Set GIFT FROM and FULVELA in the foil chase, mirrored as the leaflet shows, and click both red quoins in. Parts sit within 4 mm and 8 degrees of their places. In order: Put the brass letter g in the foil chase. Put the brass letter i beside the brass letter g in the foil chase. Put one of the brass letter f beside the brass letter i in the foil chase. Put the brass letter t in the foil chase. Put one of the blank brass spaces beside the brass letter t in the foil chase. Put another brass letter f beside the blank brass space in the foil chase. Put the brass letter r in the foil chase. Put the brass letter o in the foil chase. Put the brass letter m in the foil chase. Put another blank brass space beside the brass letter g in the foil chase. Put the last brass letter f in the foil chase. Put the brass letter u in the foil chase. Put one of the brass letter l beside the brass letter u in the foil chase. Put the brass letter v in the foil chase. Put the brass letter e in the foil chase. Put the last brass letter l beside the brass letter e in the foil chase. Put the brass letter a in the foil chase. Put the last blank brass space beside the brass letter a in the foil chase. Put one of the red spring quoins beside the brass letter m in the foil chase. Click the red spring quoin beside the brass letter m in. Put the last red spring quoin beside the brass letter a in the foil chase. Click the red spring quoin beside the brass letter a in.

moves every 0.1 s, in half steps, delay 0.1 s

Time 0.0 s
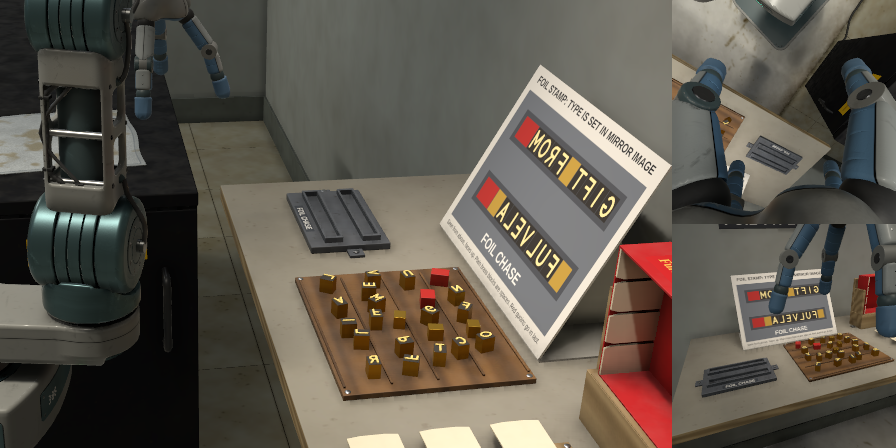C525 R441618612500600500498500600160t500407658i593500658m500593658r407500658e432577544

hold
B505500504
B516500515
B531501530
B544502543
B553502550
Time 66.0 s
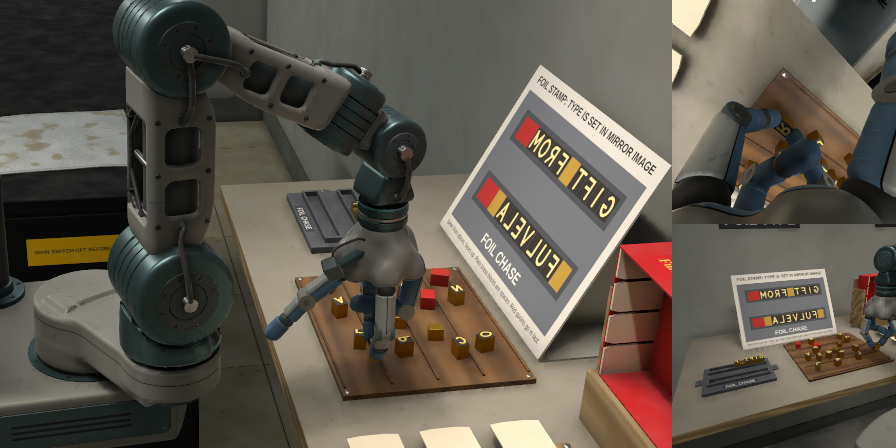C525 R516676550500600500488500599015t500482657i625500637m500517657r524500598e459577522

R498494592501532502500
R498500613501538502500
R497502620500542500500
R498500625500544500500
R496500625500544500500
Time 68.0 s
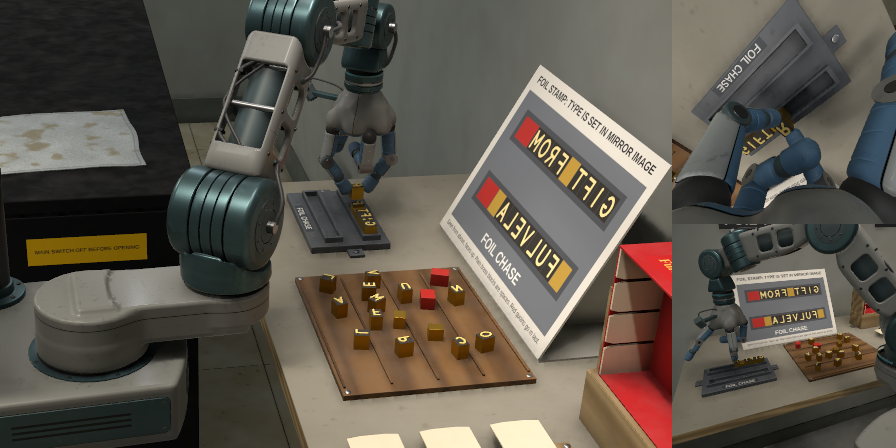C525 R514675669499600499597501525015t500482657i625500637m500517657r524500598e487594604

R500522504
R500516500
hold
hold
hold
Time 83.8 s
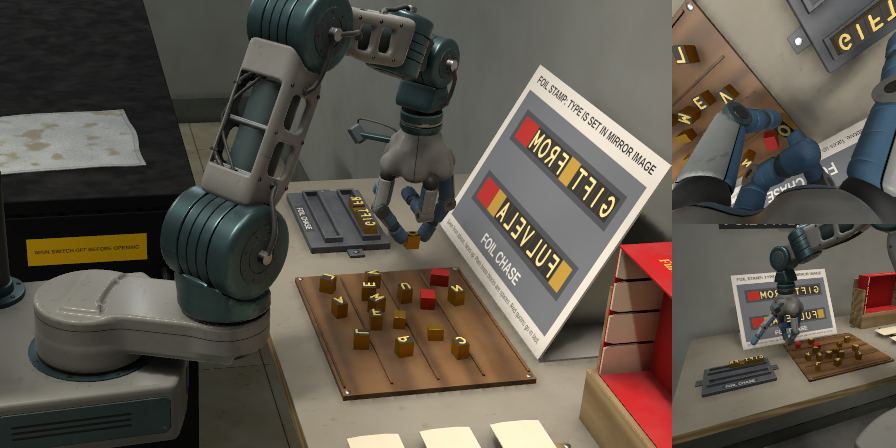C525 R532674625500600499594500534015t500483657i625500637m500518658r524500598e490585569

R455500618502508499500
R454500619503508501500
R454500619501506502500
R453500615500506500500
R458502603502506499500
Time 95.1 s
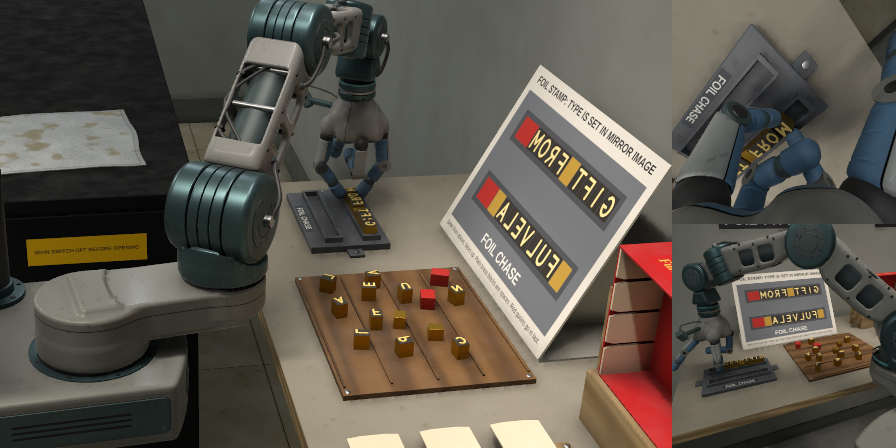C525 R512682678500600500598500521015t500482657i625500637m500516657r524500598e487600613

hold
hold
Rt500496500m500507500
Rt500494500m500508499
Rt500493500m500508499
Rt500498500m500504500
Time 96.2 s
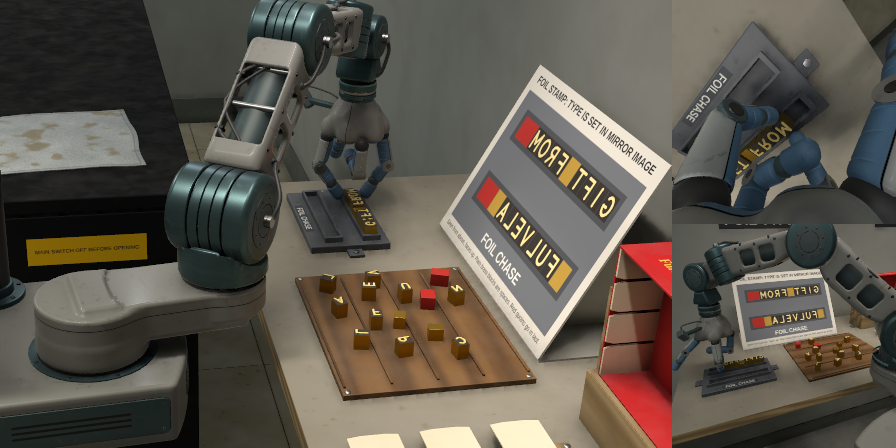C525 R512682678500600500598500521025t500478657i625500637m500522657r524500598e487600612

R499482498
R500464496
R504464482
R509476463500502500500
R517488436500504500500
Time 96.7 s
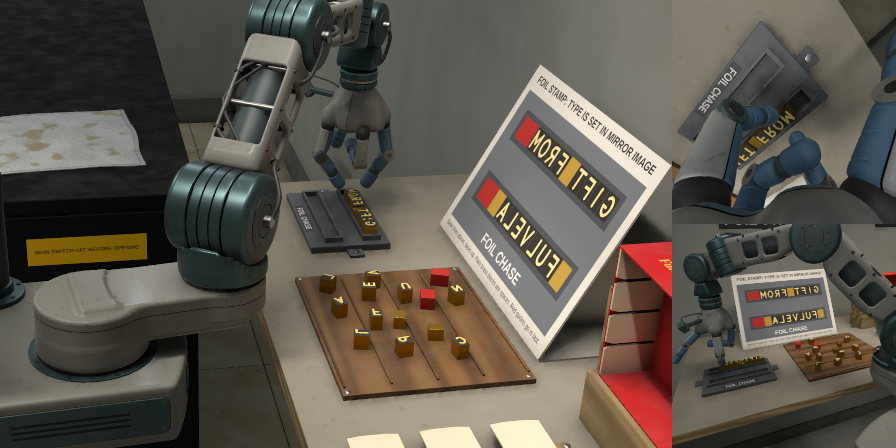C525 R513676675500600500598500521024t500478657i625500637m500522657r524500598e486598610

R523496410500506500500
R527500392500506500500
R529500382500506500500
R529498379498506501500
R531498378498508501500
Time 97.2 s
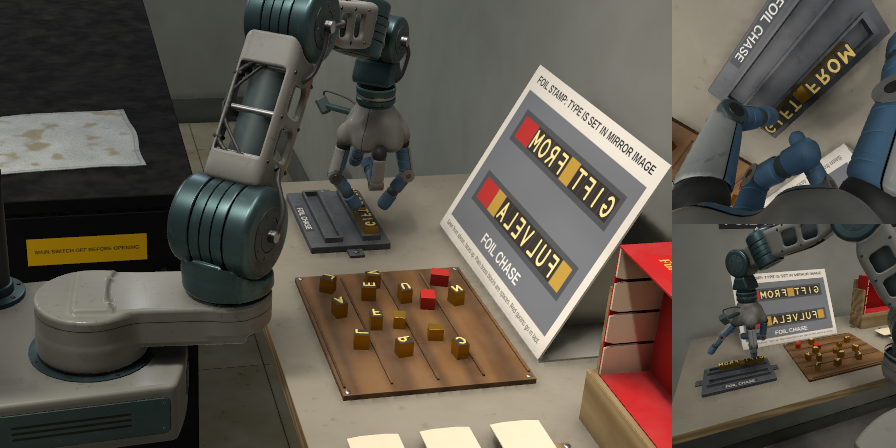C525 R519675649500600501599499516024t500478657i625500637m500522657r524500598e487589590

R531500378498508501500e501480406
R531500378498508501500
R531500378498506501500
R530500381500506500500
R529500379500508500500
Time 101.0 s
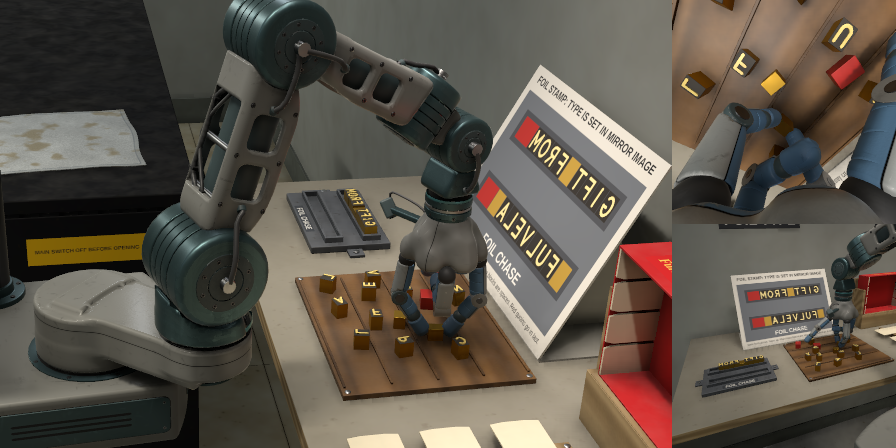C525 R538684573499600500600501502015t500482658i625500637m500517658r524500598e485580542

R500476500
R499454503
R493454516500498500500
R484468534500496500500
R472484561500494500500
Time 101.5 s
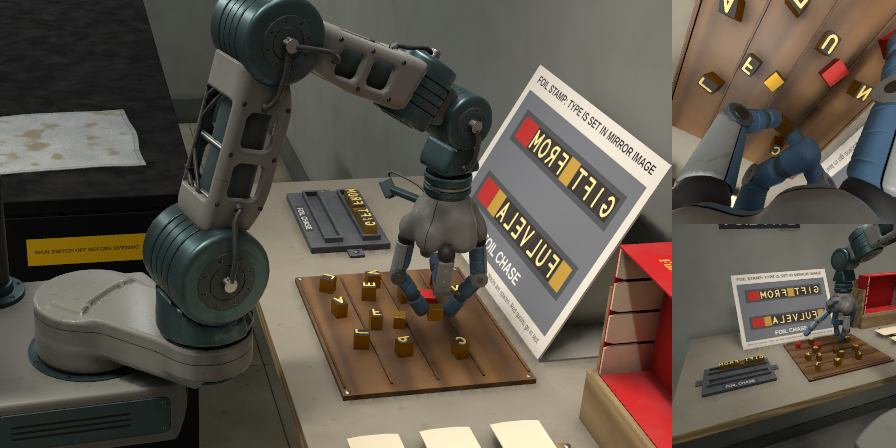C525 R537676575500600500600500503015t500483658i625500637m500518658r524500598e482579541

R460494581500492500500
R454500598500492500500e501504536
R451500607500492500500
R448500609500490500500
R447500611500490500500
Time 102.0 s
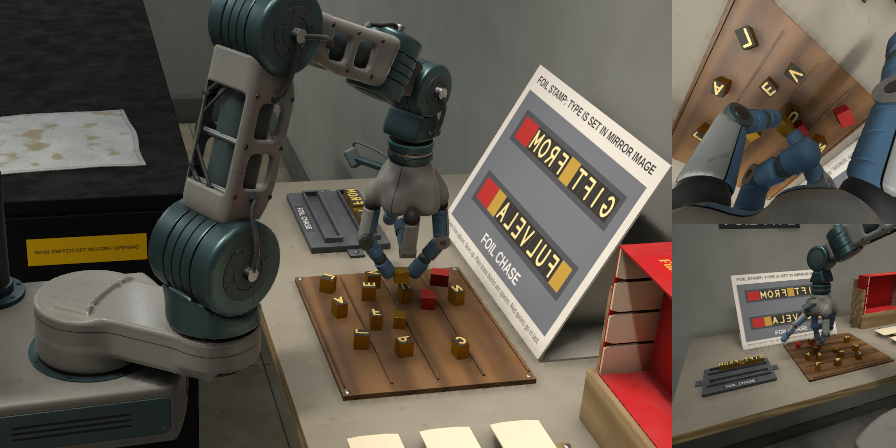C525 R526675598500600500600500510015t500483658i625500637m500518658r524500598e481579549

R447500611500490500500
R448500609503490501500
R448500609503490501500
R449500606500490500500
R453502597500490500500
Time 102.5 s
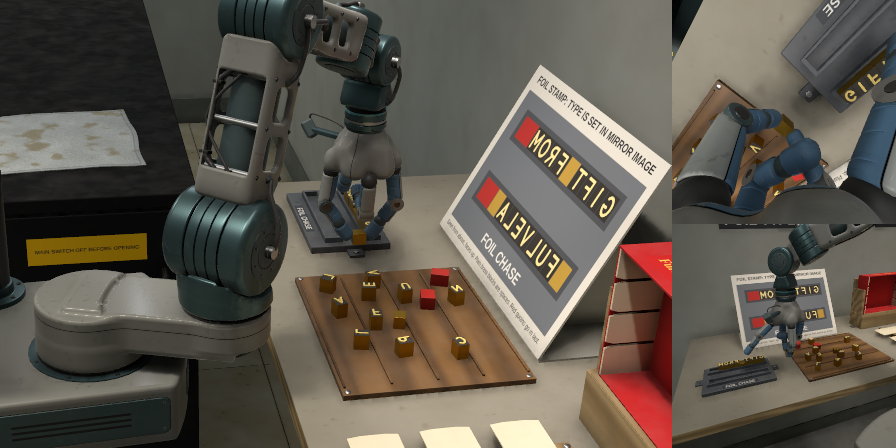C525 R512675628500600500598500519015t500483658i625500637m500518658r524500598e482581567

R460506581
R473508556503496501500
R483508536503496501500
R493514517
R497524504
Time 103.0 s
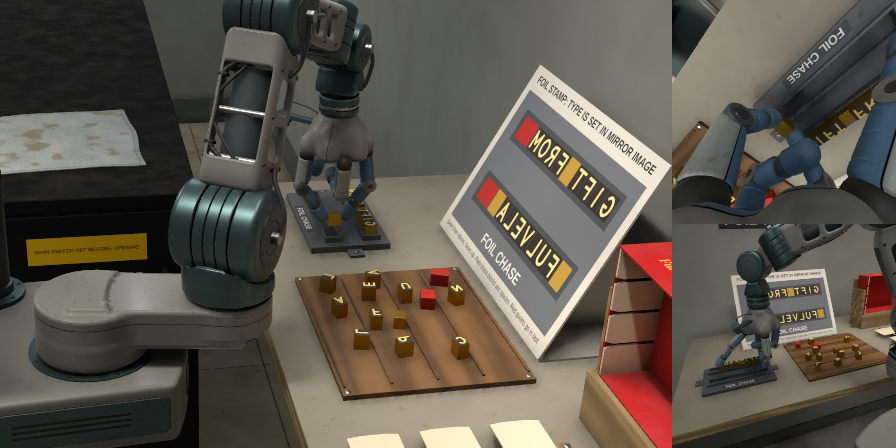C525 R504677644500600500597500524015t500483658i625500637m500517658r524500598e481584581

R501518497500500500500
R501506497
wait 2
R500500500
R500502500
R500506500
R500510500
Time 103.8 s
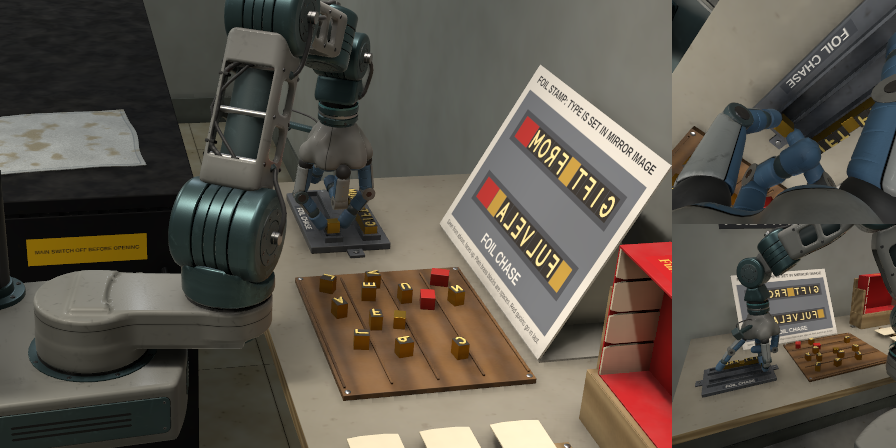C525 R504680644500600500597500524015t500483658i625500637m500517658r524500598e482585583

R500510500
R501508497
R502506495
hold
R501500497
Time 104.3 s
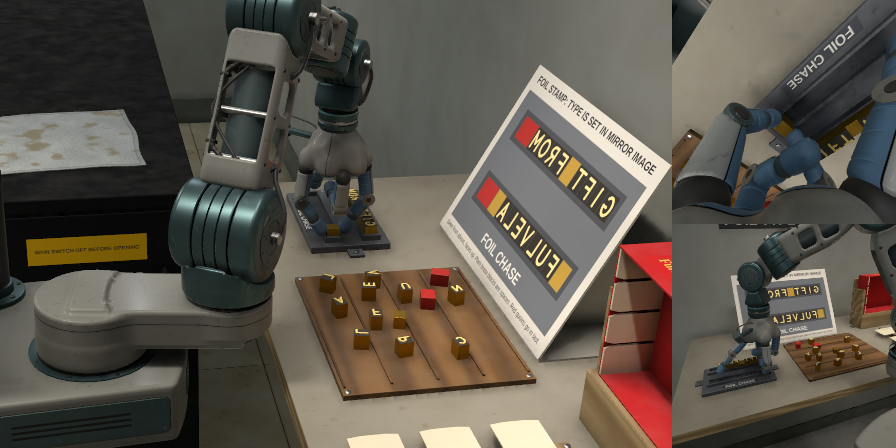C525 R504682644500600500597500524015t500483658i625500637m500517658r524500598e482585583

hold
hold
Rt500493500m500505500
Rt500487499m500509500
Rt500486498m500508499
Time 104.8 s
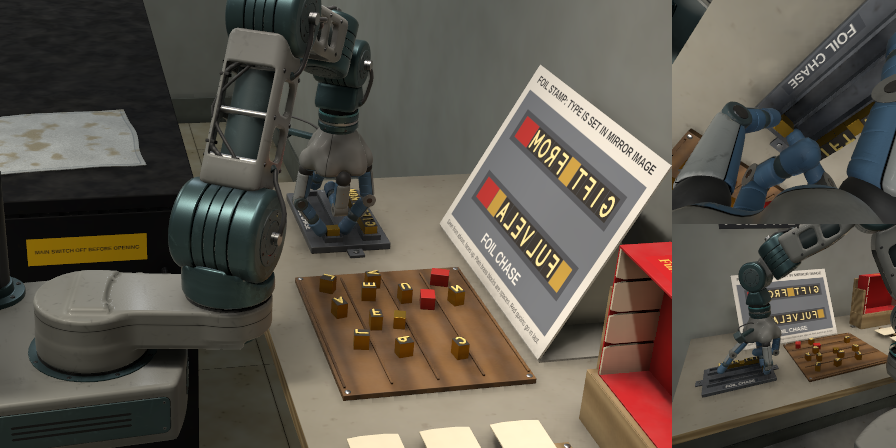C525 R504682644500600500597500524020t500480658i625500637m500519657r524500598e482585583

Rt500495500m500505500
Rt500504501m500499500
Rt500507501
Rt500506500m500497500
hold
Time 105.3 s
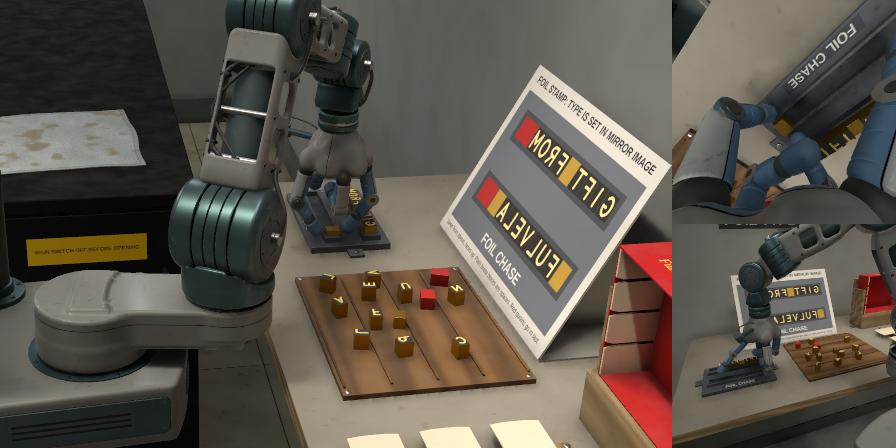C525 R504682644500600500597500524029t500475658i625500637m500524657r524500598e482585583

hold
hold
R499480498
R500460496500498500500
R504460482500490500500
R509476463500478500500
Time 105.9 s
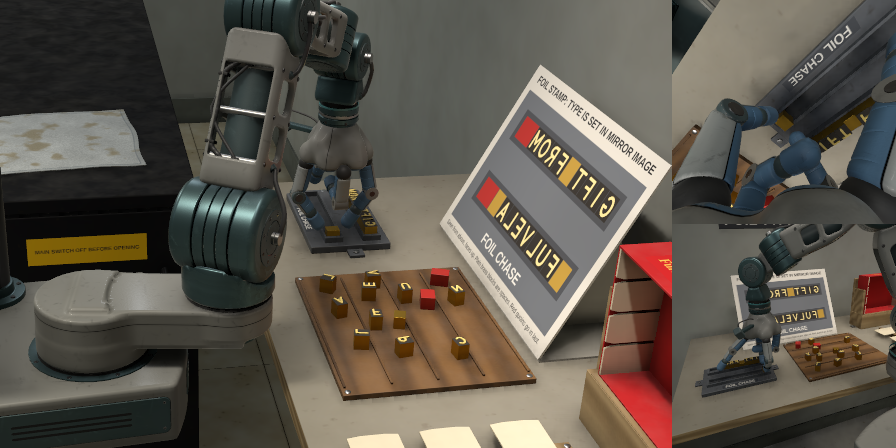C525 R504678643500600500597500524025t500478657i625500637m500522657r524500598e481584581

R515490437500460500500
R520496412500446500500
R524498393500434500500
R526500385497428499500
R527500383497424499500
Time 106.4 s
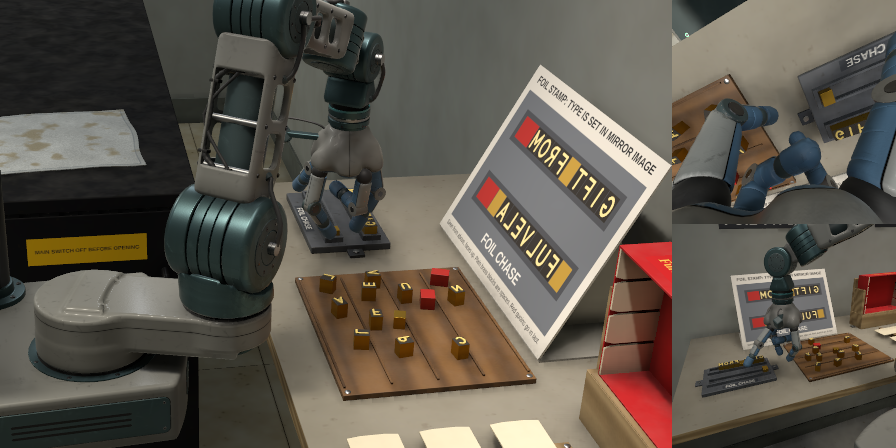C525 R508675625500600501580500560025t500478657i625500637m500522657r524500598e480580565

R526500381498424501500
R526500381498424501500
R525500384500426500500
R523506396500434500500
R520512412497444499500
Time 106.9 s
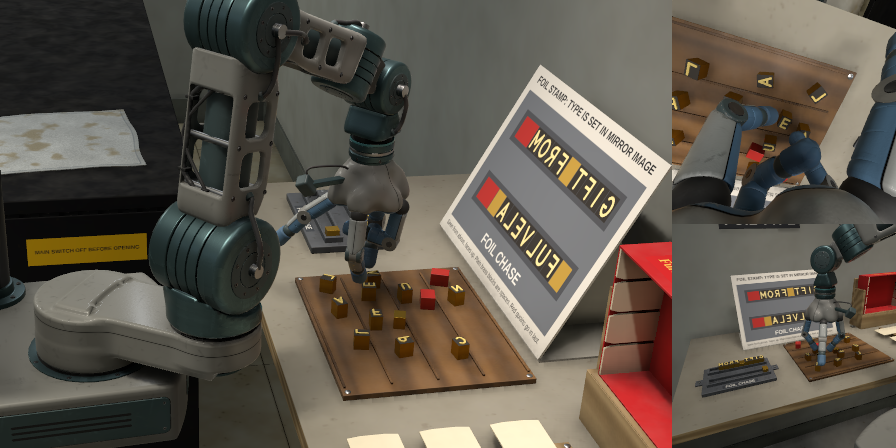C525 R515675593500600501523499597025t500478657i625500637m500522657r524500598e474578543

R515514439497460499500
R509512463499474498500
R506508481
R502502495498496501500
hold
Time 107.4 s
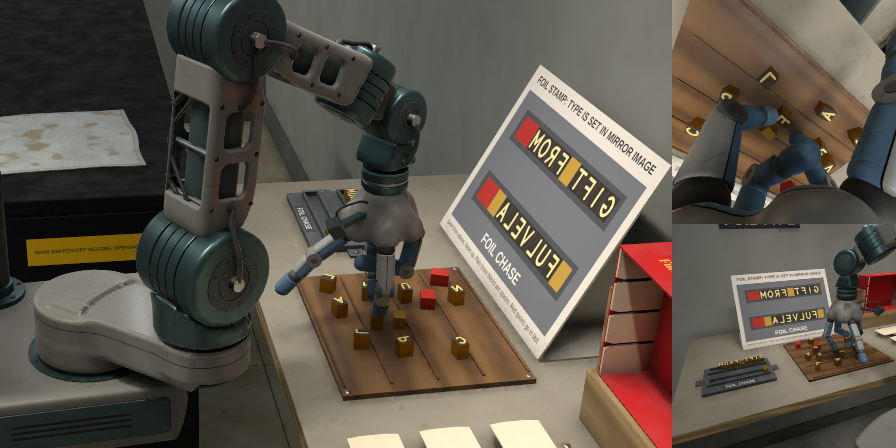C525 R518678578500600500490500600025t500478657i625500637m500522657r524500598e472577536

hold
R500512500500502500500
R500524500500504500500
R500524500
R498518501
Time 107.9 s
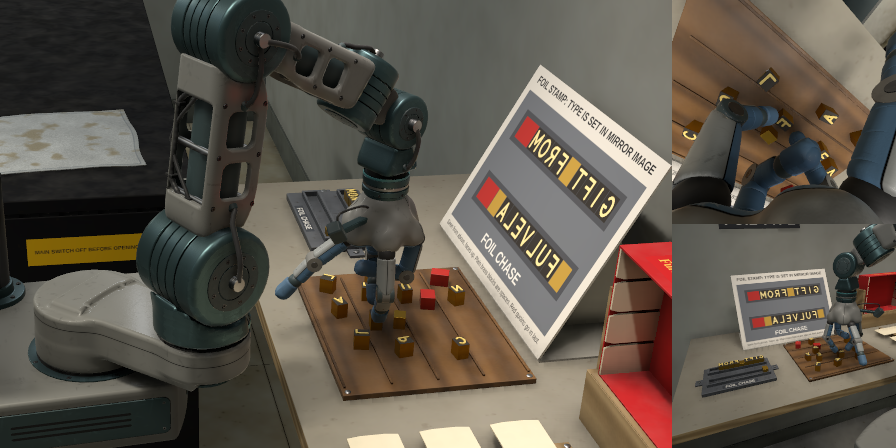C525 R519680578500600500491500600025t500478657i625500637m500522657r524500598e473578537

hold
R500502500
hold
hold
R500500500t500505500m500494500
hold
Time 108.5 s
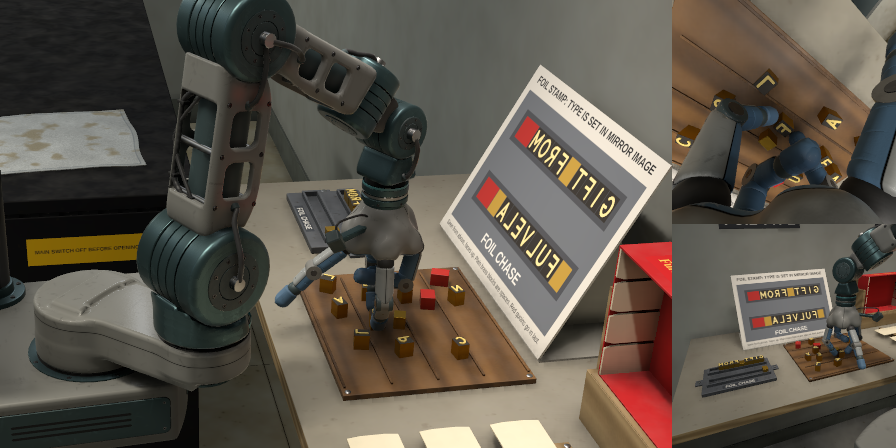C525 R518683578500600500492500600025t500478657i625500637m500522657r524500598e474578538

hold
Rm500497500
Rt500502500m500495500
Rm500493499
Rt500503499m500492498
Rt500504498m500492497
Rt500505497m500492496
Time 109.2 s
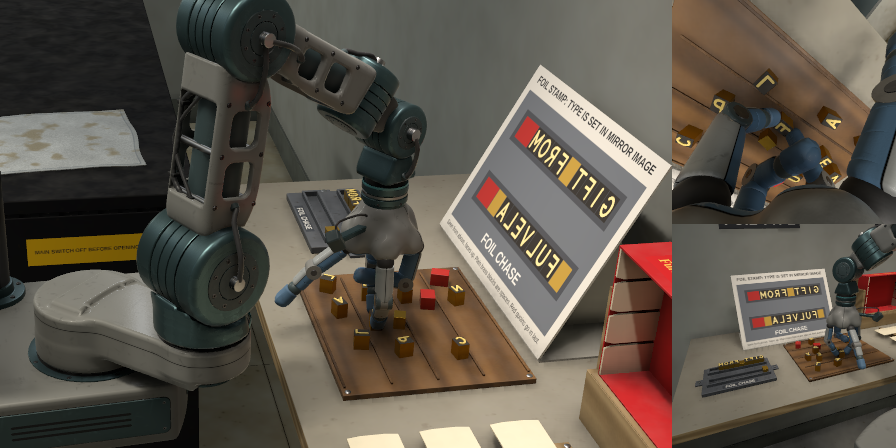C525 R518683579500600500492500600016t500481658i625500637m500516659r524500598e474578538

Rt500506496m500492495
hold
hold
R500476500
R499454503500498500500
R496454518500488500500
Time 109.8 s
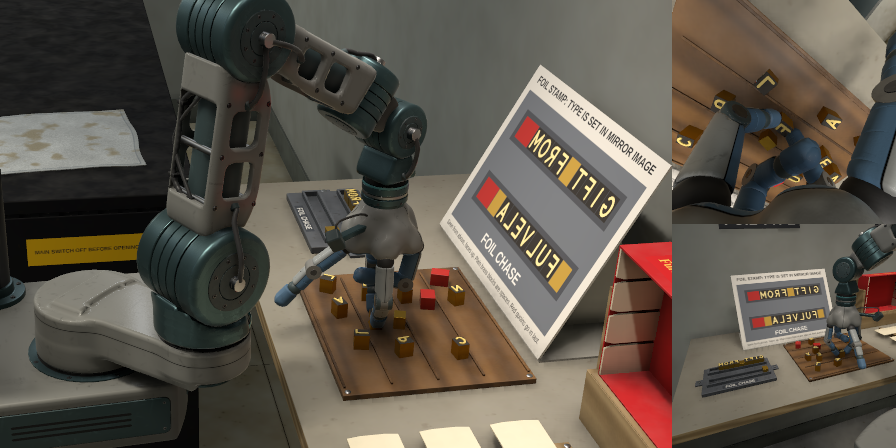C525 R518681578500600500492500600015t500482657i625500637m500516658r524500598e473578537

R493468541500472500500
R486484569500452500500
R479494594500436500500
R473500613500422500500
R472500623500414500500
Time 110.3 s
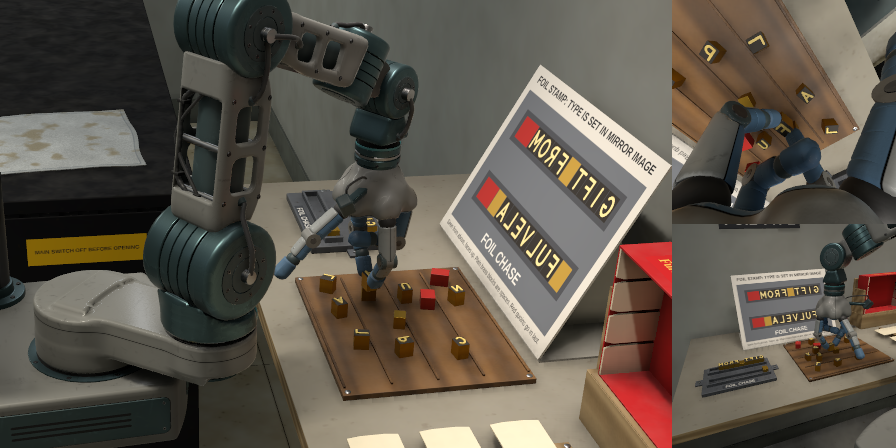C525 R515674592500600500460500592015t500482657i625500637m500517658r524500598e474578542

R472500627502410499500
R472500627502410499500e523518588
R472500627500412500500e520524590
R470500624502414499500
R473504613502422499500
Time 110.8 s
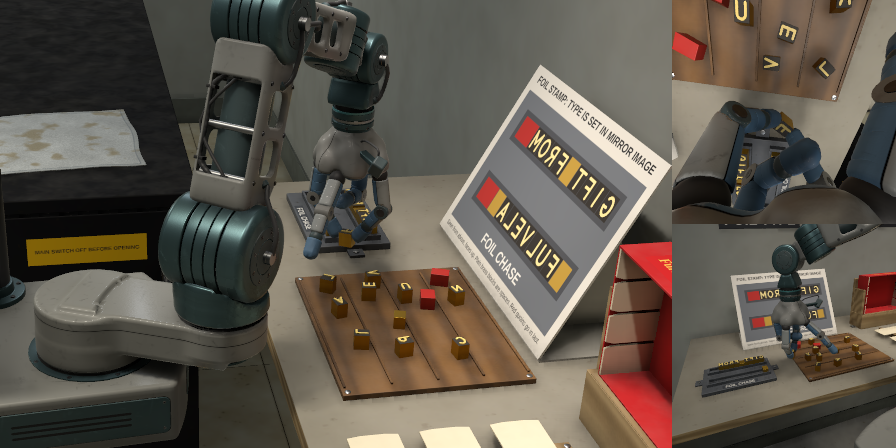C525 R508674625500600499406500534015t500482657i625500637m500517658r524500598e480582565

R479506594502434499500
R485506565502452499500
R493508541503470501500
R496516518503486501500
R500522504
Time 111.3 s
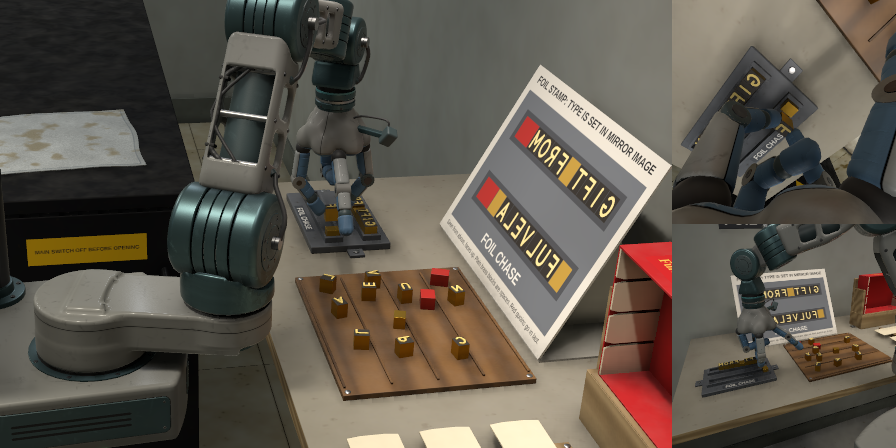C525 R503675647500600499402500481015t500482657i625500637m500517658r524500598e482587583

R499518498
hold
R500500500
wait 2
R498500501
R496504500
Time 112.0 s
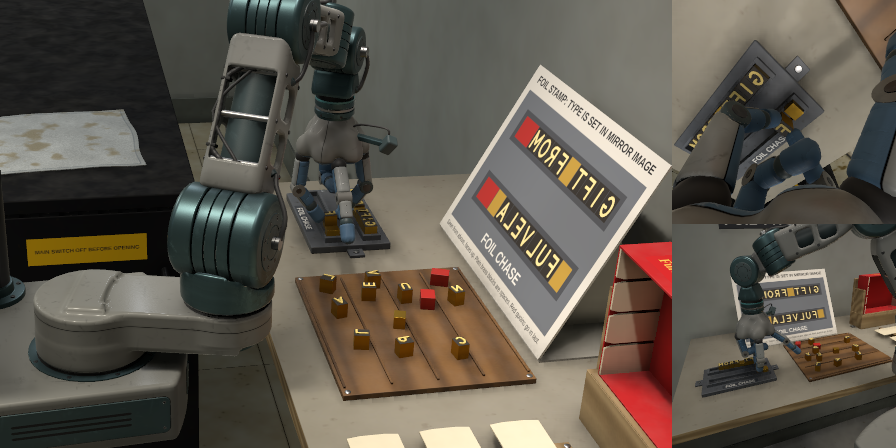C525 R503679648500600500402500479015t500482657i625500637m500517658r524500598e482587584

R496508500
R499510498
R504510498
R503512496t500500501m500499500
R503508496t500501502
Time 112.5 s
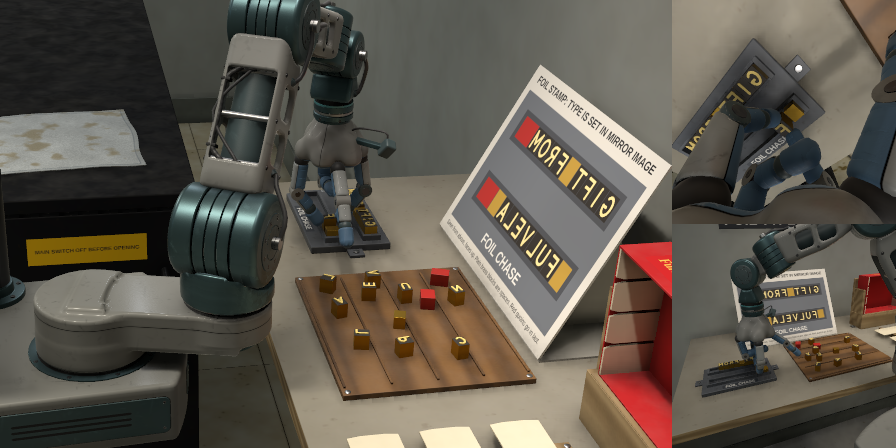C525 R503681648500600500402500479015t500482657i625500637m500516658r524500598e482588584

R502502495
Rt500504500m500497498
Rt500504499m500495498
Rt500505497m500494497
hold
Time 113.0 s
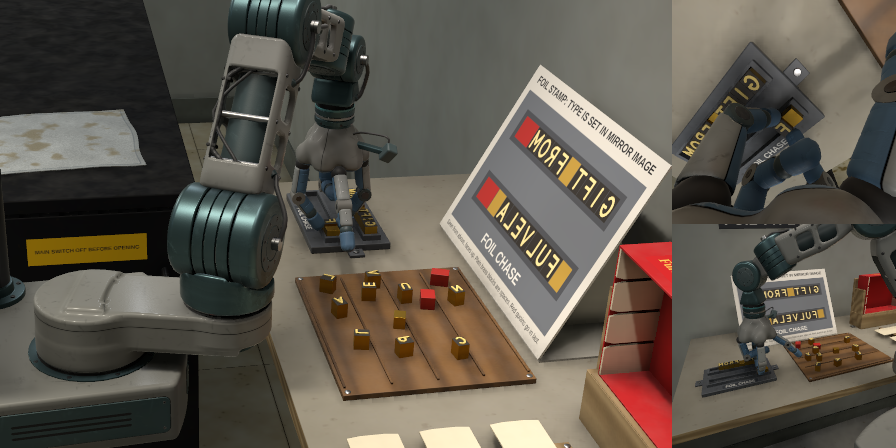C525 R503682647500600501402500479016t500481659i625500637m500517658r524500598e482588584

Rt500492500m500505500
Rt500486501m500509500
Rt500482501m500508499
R500500500t500496500m500505500
Rt500506499m500499500
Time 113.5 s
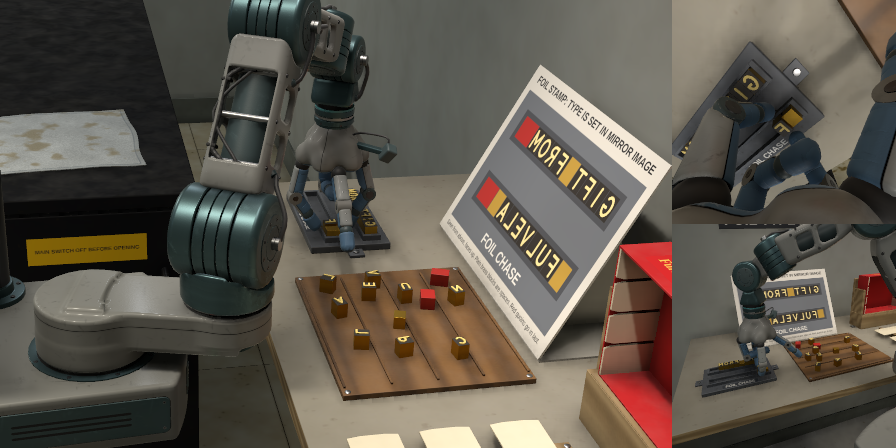C525 R503682647500600500402500479035t500469659i625500637m500523658r524500598e482588584

Rt500511499
Rt500507499
Rt500504499
hold
hold
R500482500
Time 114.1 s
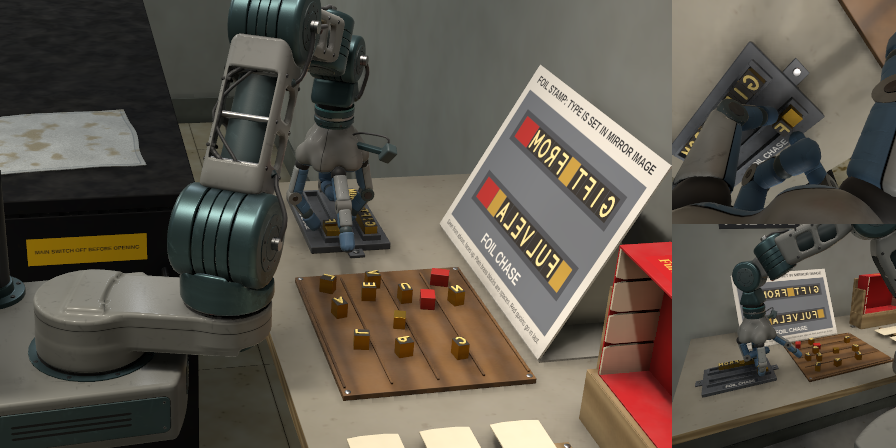C525 R503682647500600500402500479026t500477658i625500637m500523658r524500598e482588584

R501464497500504500500
R509464488500514500500
R521476472500528500500
R535490451498550501500
R548496433498568501500
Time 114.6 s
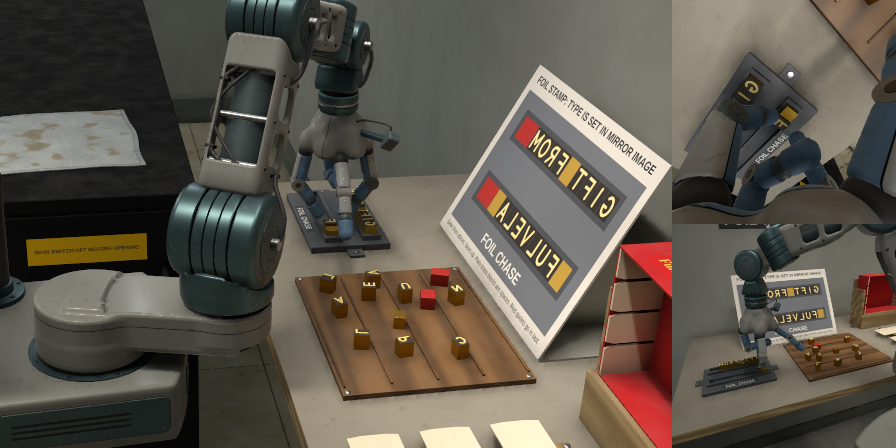C525 R505675645500600501401500490025t500478658i625500637m500522658r524500598e482586580

R557500421500582500500
R562500413500590500500
R565498410500592500500
R563500411498592501500
R557508421498582501500
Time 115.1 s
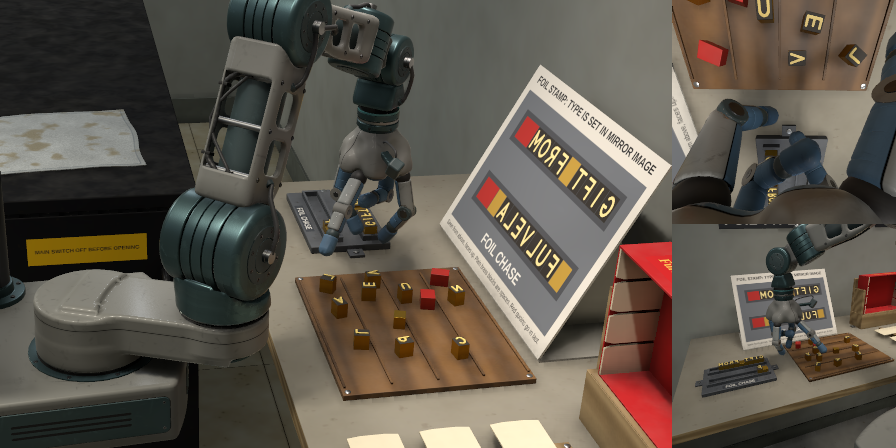C525 R520675624500600501420500560025t500478658i625500637m500522658r524500598e485583566

R549514435500570500500
R534514454499550498500
R520510471499530498500
R508506486500514500500
hold
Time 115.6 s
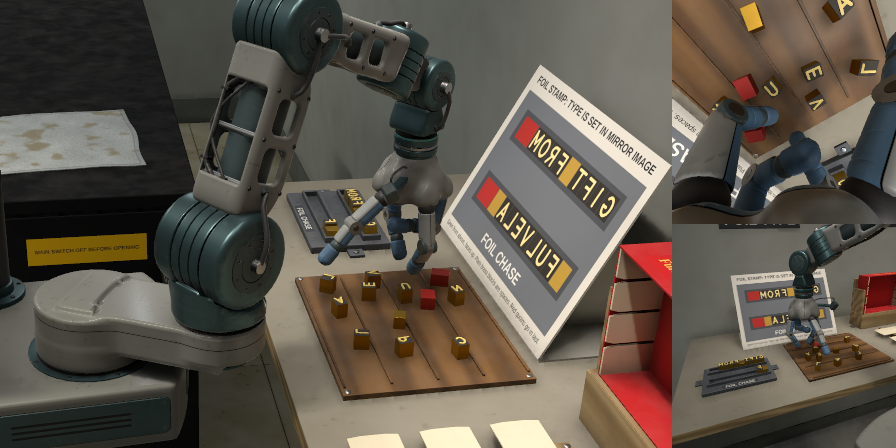C525 R531678608500600500464500593025t500478658i625500637m500522658r524500598e487582559

hold
hold
hold
hold
R497498479500506500500
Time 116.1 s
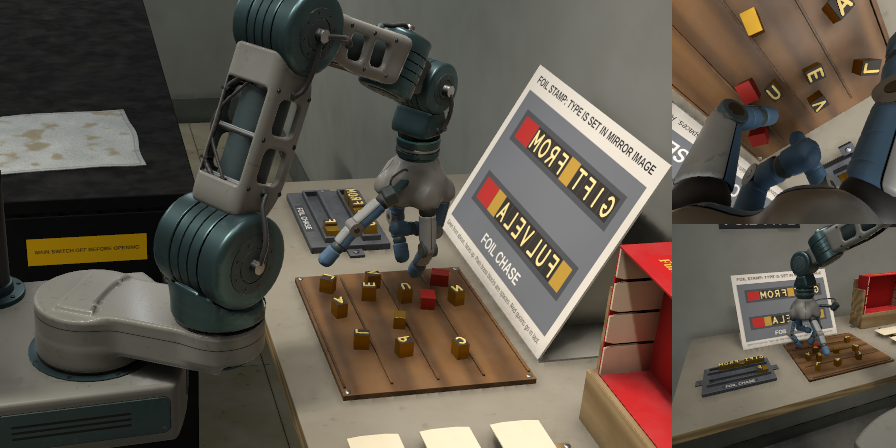C525 R531678608500600500466500594025t500478658i625500637m500522658r524500598e487582559

R495498457500512500500e488496466
R493498449500514500500e486496462
R493502458500512500500e488496470
R497502479
hold
